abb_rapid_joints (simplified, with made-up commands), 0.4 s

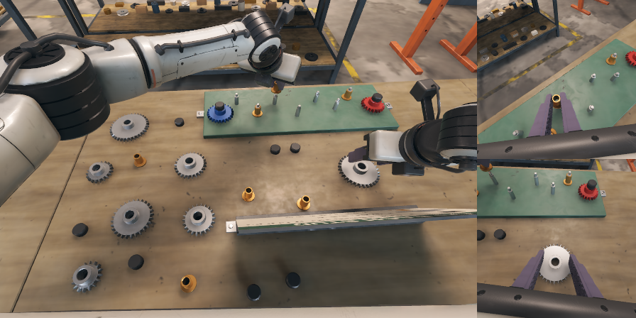R joints 105 70 -123 131 -130 64 80, 454 -303 873, 50 -7 -86, -13 -99 0, 54. L joints 85 -5 -94 51 65 -50 -141, 687 -116 909, 57 -29 -77, -46 -89 0, 17. Torso joints 344. Base. Camera 143 -1 1303, 59 -1 -81, -1 -100 0
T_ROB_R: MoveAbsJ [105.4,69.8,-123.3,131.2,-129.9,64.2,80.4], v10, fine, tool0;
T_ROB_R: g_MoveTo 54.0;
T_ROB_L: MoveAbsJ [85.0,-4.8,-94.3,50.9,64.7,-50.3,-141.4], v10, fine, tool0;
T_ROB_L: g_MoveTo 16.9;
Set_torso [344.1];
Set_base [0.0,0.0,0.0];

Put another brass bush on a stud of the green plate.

T_ROB_R: MoveAbsJ [104.1,69.3,-123.6,130.8,-131.0,63.6,81.2], v30, fine, tool0;
T_ROB_L: MoveAbsJ [85.0,-4.8,-94.3,51.0,64.7,-50.3,-141.3], v10, fine, tool0;
T_ROB_L: g_MoveTo 0.0;
Set_base [-0.2,0.0,0.0];
